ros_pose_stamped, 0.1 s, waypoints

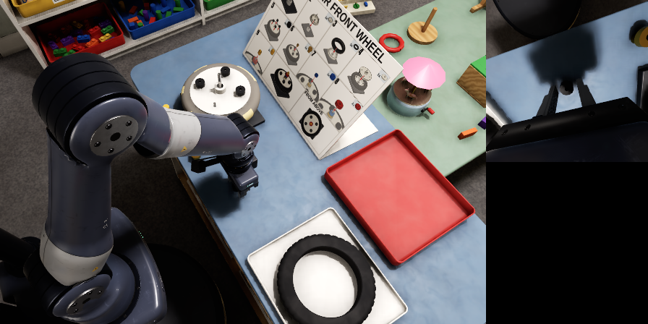R 433 66 18, 0 0 -100, 0 100 0, 39. Base. Camera 249 -266 843, 24 41 -88, 86 -51 0
pose: {position: {x: 0.4328, y: 0.0663, z: 0.0176}, orientation: {x: 0.000, y: -1.000, z: 0.000, w: 0.002}}
gripper: {position: 0.0386}
base: {forward: 0.0000, left: 0.0000, turn_left: 0.000}

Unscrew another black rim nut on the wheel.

pose: {position: {x: 0.4328, y: 0.0663, z: 0.0326}, orientation: {x: 0.007, y: -1.000, z: -0.003, w: 0.003}}
base: {forward: 0.0000, left: 0.0001, turn_left: 0.000}
